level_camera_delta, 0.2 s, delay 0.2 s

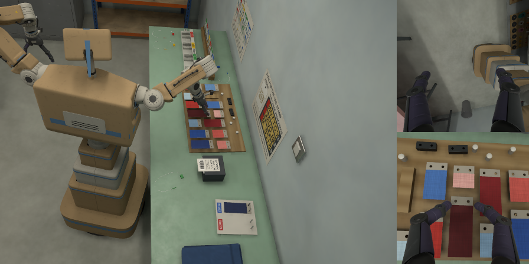R 274 1470 1303, 50 86 5, 12 -1 -99, 45, tips 0 -31 146, 0 31 147. L -679 1294 1405, 0 100 0, 99 0 -16, 126, tips 0 75 146, 0 -74 147. Base. Camera 1528, 12 79 60, 99 -15 0

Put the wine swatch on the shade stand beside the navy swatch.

R499514501501499500501t500500500i500500499 L500500500 B500500500
